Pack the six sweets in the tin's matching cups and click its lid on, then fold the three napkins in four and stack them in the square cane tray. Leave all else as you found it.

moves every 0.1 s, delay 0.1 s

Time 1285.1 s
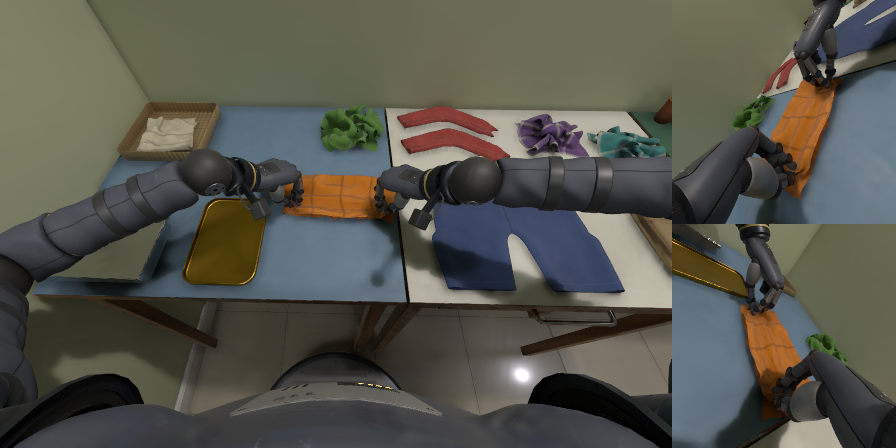C557 R527623342490599510431486571006t515537624i524557626m507558625r490541560l479539554e619552291 L474623346510599510430514430004t516463624i525443626m506444624r490458559l479460555e383583284 E500557

Rt500487500 Li499487499m501485500
Rt500495500m500506501r500500502l500500502 Lt500506500i499494499m501494500r500500502l500500502
Ri500501500r500500502 Lt500501500l500500501
Rr500500502 Lr500500502
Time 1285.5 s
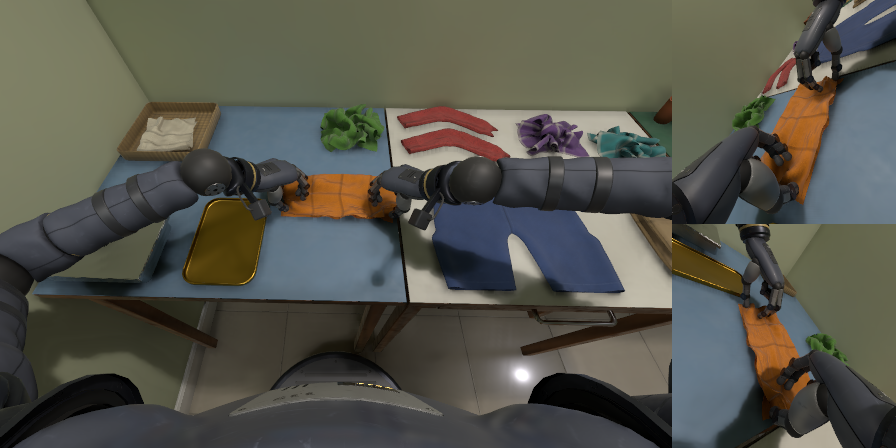C557 R527623342490599510431486570030t515524624i524569625m507570626r490541565l478539559e619552291 L474623346510599510430514430031t515476624i524430625m507430625r490459564l479461559e383583284 E500557

R500500500r500500502 Lm500501500r500500502
hold
Lr500501501
Lr500501501
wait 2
R501500499
R502500499
R504500497
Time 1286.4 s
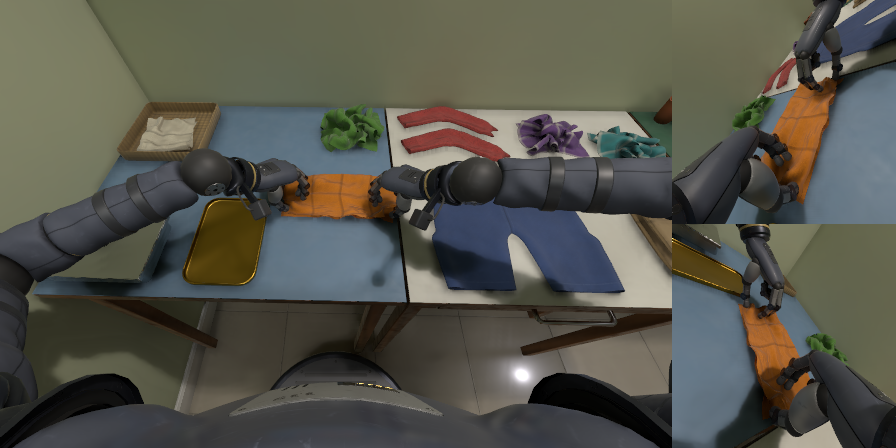C557 R527623341490599510431486571030t515524624i524569625m507570626r490540566l479539559e619552290 L475623346510599510430515430030t515476624i524430625m507431625r490460566l479461559e383583284 E500557

R505500496
R507500495
R508500495
R506500496
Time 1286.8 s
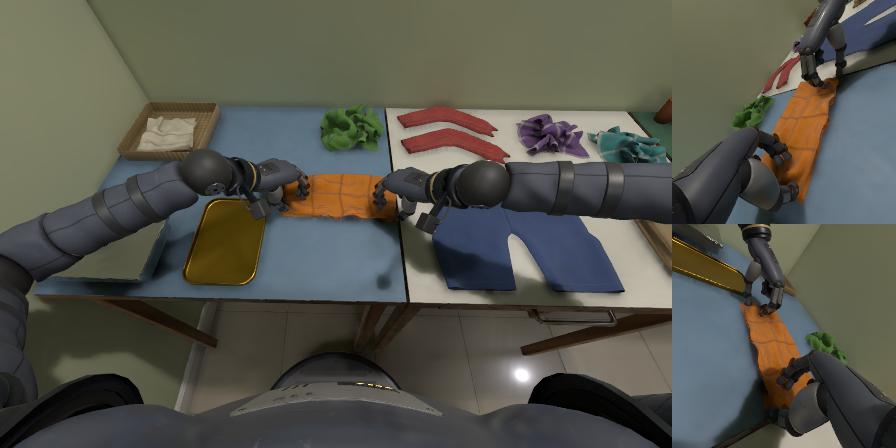C557 R530623339490599510431486571030t515524624i524569625m507570626r490540566l479539559e622552287 L475623346510599510430515430030t515476624i524430625m507431625r490460566l479461559e383583284 E500557

R504500497
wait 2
R500500500
hold
Rt500496500i500505501m500504500 L500499500t500505500i500496500m500495500
R501497500499498500500t500487500i500513501m500512500 L500496500499501501500t500513500i500487500m500487500
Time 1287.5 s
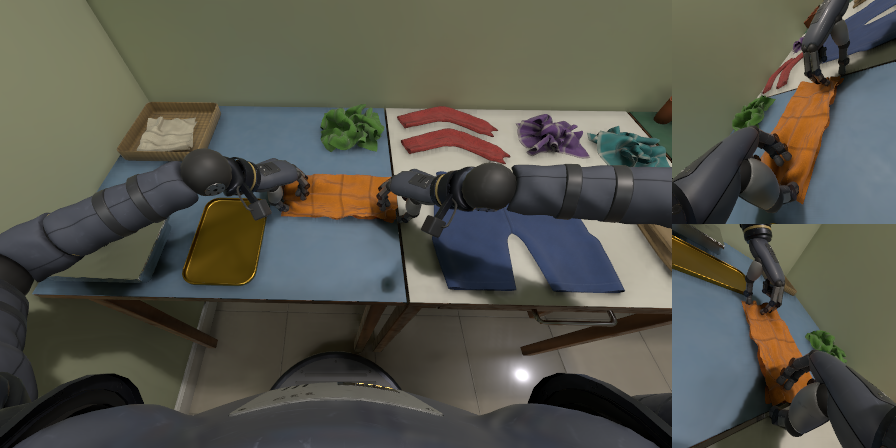C557 R531623339490599510430486570030t515524624i524569625m507570626r490540566l479539559e623552286 L475623346510599510430514430030t515476624i524430625m507431625r490460566l479461559e383583284 E500557

R501492499499496499500t500486500i500514500m500514500 L500493501499503501500t500514500i500486500m500486500
R502486500499494499500t500489500 L501487503500507500500
R502482501499492499500 L501482505499509501500
R500486506499489499500e493475507 L502486508499511502500t500502500
